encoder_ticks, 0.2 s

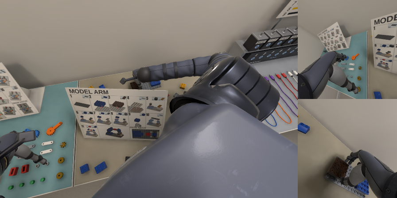R joints 16 58 -49 113 11 -70 83, 460 -331 49, 1 0 -100, 89 -46 1, 52, tips 15 13 125, 23 80 126, 6 79 125, -10 40 66, -21 39 59. L joints 17 25 -21 144 16 -115 36, 404 177 249, 0 0 -100, -100 0 0, 96, tips 15 12 123, 21 -106 124, 4 -106 125, -13 -107 122, -28 -104 102. Torso joints 834. Base. Head -46 62. Camera 95 -47 687, 33 -34 -88, -72 -69 0
2229,2710,1496,3329,2178,1257,2994,52,15,13,125,23,80,126,6,79,125,-10,40,66,-21,39,59,2245,2337,1806,3685,2233,744,2462,96,15,12,123,21,-106,124,4,-106,125,-13,-107,122,-28,-104,102,834,0,0,2048,1520,2751

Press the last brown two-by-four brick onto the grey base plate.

2229,2710,1495,3329,2178,1257,2994,38,15,23,125,23,75,126,6,74,125,-10,40,65,-21,39,59,2245,2337,1806,3685,2233,744,2462,96,15,12,123,21,-106,124,4,-106,125,-13,-107,122,-28,-104,102,834,0,0,2048,1520,2751
